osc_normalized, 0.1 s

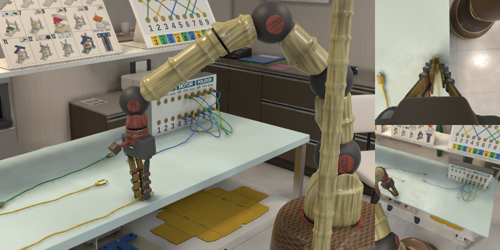R 452 357 843, 0 -9 -100, -100 8 0, 13. Base. Camera -499 1280 1467, 62 -73 -30, -76 -65 0

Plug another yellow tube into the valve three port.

[0.013, -0.038, 0.041, 0.001, 0.001, 0.031, 1.00, 0.000, 0.000, 0.000]
